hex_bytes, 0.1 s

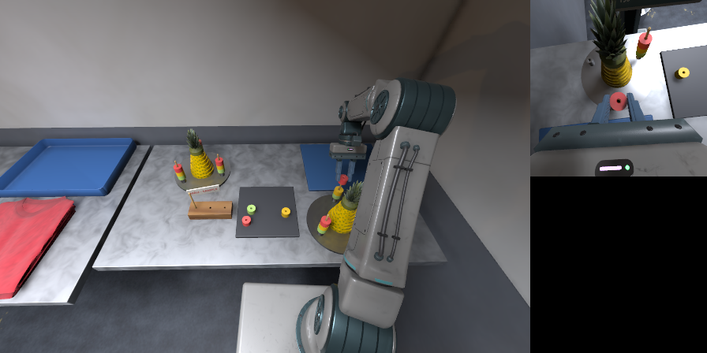R 280 566 499, -1 86 -50, -100 0 3, 29. Base. Camera 715, 0 75 67, 100 0 0

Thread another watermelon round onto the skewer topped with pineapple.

7AC7FB890800800800D18800800800
